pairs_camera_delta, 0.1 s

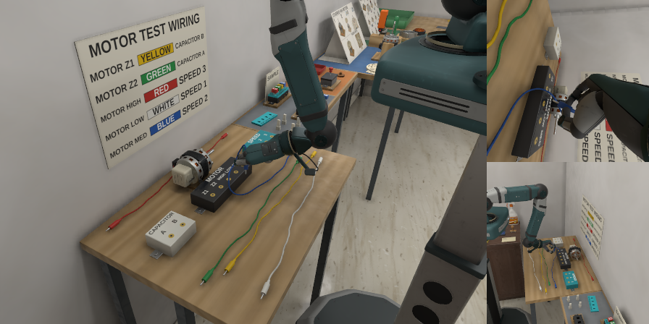R 2 2 970, -46 22 86, -86 10 -49, 0, tips 18 36 106, 19 56 108, 6 45 63. Camera 1492, 0 -83 -56

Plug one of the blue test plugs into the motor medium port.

position x=+5 y=-31 z=+42 rotation rx=+14.0 ry=+0.0 rz=+0.0 thumb thumb_x=+2 thumb_y=+12 thumb_z=-6 index index_x=+3 index_y=-12 index_z=-7 middle middle_x=+0 middle_y=+0 middle_z=+1
